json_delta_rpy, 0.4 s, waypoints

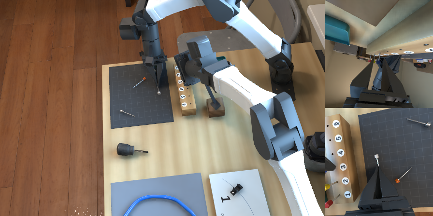R 472 -260 16, -9 44 -89, 98 20 0, 2. L 375 -253 58, 41 -68 -61, 85 52 -1, 24. Camera 364 576 1045, 7 -58 -81, -100 -4 -5

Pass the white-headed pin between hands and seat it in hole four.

{"right": {"position": {"x": -0.3, "y": 22.8, "z": 42.3}, "rotation": {"roll": 9.8, "pitch": -2.1, "yaw": -4.3}, "grip": 0.00}, "left": {"position": {"x": 1.3, "y": 13.3, "z": 39.1}, "rotation": {"roll": -4.6, "pitch": 1.7, "yaw": 2.2}}}
